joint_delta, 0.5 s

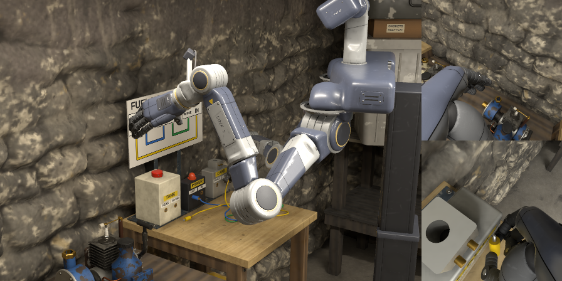R joints 16 40 47 55 -23 -58 52, 540 -536 54, 46 30 -84, -5 -93 -36, 1, tips 17 37 105, 18 61 107, 6 45 63, -10 43 56, -22 41 51. L joints 62 72 -33 104 71 -94 65, 505 289 516, 30 -64 -71, -89 -46 4, 96, tips 15 12 123, 21 -106 124, 4 -106 125, -13 -107 122, -28 -104 102. Torso joints 739. Base. Camera -55 1700 907, 27 -92 -28, -96 -28 0

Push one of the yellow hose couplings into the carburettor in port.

R499498501505503497496499t503518488i504482490m500500500r500500500l500500501 L501500501501501499500500 B500500500
